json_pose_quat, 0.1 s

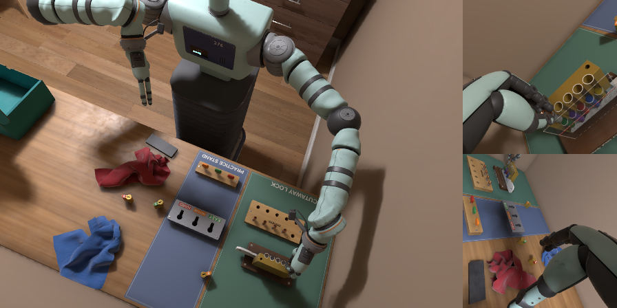R 380 -82 305, 0 0 -100, 83 56 0, 81, tips 13 -10 103, 18 89 104, 3 90 105. L 639 499 129, 0 0 -100, -100 -1 0, 4, tips 13 -31 105, 20 -44 105, 6 -51 106. Base. Camera 821 271 975, -46 -6 -89, -37 92 12
{"right": {"position": [0.380, -0.082, 0.305], "rotation": [0.000, 0.468, 0.884, 0.000], "gripper": 0.081, "thumb": [0.013, -0.010, 0.103], "index": [0.018, 0.089, 0.104], "middle": [0.003, 0.090, 0.105]}, "left": {"position": [0.639, 0.499, 0.129], "rotation": [0.000, 0.711, -0.703, -0.002], "gripper": 0.004, "thumb": [0.013, -0.031, 0.105], "index": [0.020, -0.044, 0.105], "middle": [0.006, -0.051, 0.106]}, "base": [0.000, 0.000, 0.000]}

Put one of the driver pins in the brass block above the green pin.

{"left": {"position": [0.639, 0.498, 0.137], "gripper": 0.007, "thumb": [0.013, -0.029, 0.105], "index": [0.020, -0.047, 0.105], "middle": [0.006, -0.053, 0.106]}}
